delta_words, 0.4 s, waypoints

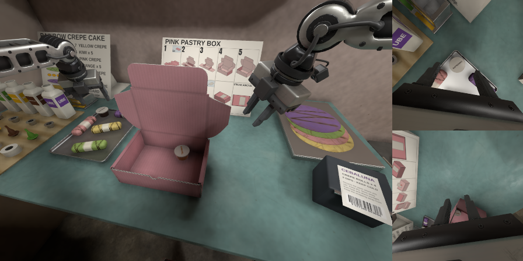R 148 228 316, -22 95 22, 44 29 -85, 32. L -405 299 529, -11 94 34, 95 0 32, 79. Base. Camera 389, 0 66 75, 100 0 0

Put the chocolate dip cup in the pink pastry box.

R right 0 L left 1 down 10 away 10 tipaway 1 open 1 B500500500
